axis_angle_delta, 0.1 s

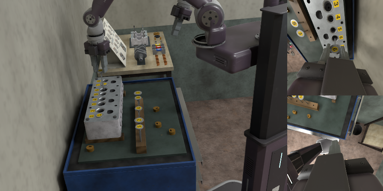R 344 160 272, 2 40 -92, 100 -4 0, 0. L 312 562 211, 0 1 -100, 76 65 1, 32. Base. Camera -854 950 736, 78 -39 -48, -48 -87 -8

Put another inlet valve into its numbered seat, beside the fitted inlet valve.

right position: 0.0 0.0 0.0
left position: -0.1 0.1 -1.9; gripper: 2.2
base: 0.0 0.0 0.0
